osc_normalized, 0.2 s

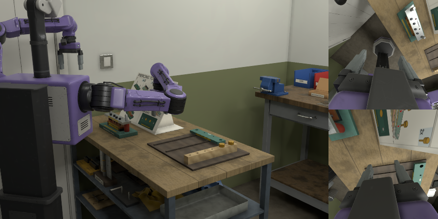R 516 -355 130, 0 1 -100, 73 -69 -1, 62. L 460 90 361, 0 0 -100, 0 -100 0, 94. Base. Camera -1212 -800 621, 94 23 -26, 23 -97 -1

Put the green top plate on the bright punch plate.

[-0.011, -0.354, -0.023, -0.005, -0.005, -0.012, -0.33, 0.000, 0.000, 0.000, 0.000, 0.000, 0.000, -1.00, 0.000, 0.000, 0.000]
